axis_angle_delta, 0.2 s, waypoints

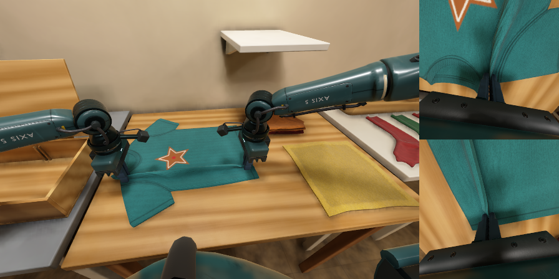R 433 -177 794, 1 0 -100, 100 -2 1, 3. L 438 196 794, 0 1 -100, -100 1 0, 4. Base. Head -8 40. Camera 113 -12 1186, 76 -11 -64, -14 -99 0

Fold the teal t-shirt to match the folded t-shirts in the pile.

right position: 0.0 -0.1 -0.3; rotation: -0.59 0.80 0.00 0.2; gripper: 0.0
left position: -0.1 0.1 -0.4; rotation: -0.30 0.95 -0.08 0.5; gripper: 0.0
base: 0.0 0.0 0.0
head: 0.1 0.1
